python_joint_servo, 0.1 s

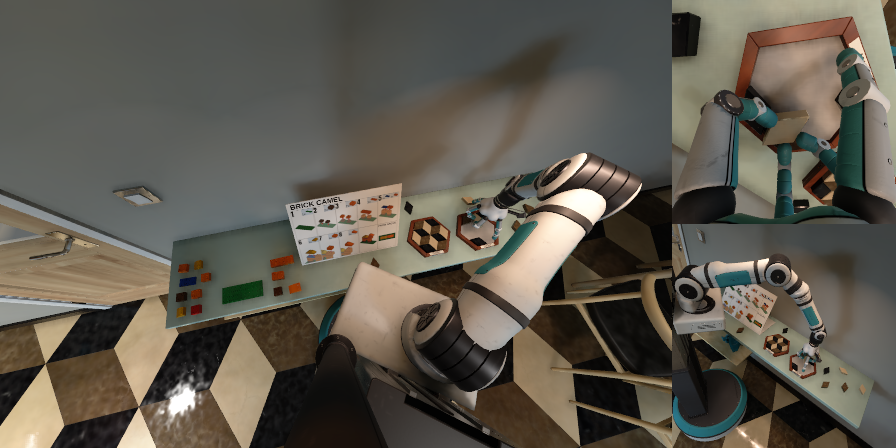R joints 19 64 79 0 37 -145, 638 -195 46, -1 0 -100, -59 81 0, 32, tips 0 -26 133, 90 -30 145, 14 19 133, -13 19 133, -89 -29 145. Torso joints 864. Base. Camera -1 209 937, 38 17 -91, 40 -92 0
arm.servo_j([0.326, 1.121, 1.377, -0.004, 0.646, -2.523])
arm.gripper.move(0.032)
arm.move_thumb(0.000, -0.026, 0.133)
arm.move_index(0.090, -0.030, 0.145)
arm.move_middle(0.014, 0.019, 0.133)
arm.move_ring(-0.013, 0.019, 0.133)
arm.move_little(-0.089, -0.029, 0.145)
torso.move(0.864)
base.move(0.000, 0.000, 0.000)

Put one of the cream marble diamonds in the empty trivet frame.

arm.servo_j([0.325, 1.142, 1.366, -0.004, 0.633, -2.523])
arm.gripper.move(0.017)
arm.move_thumb(0.000, -0.012, 0.124)
arm.move_index(0.091, -0.030, 0.145)
arm.move_middle(0.006, 0.008, 0.125)
arm.move_ring(-0.006, 0.009, 0.126)
arm.move_little(-0.090, -0.029, 0.145)
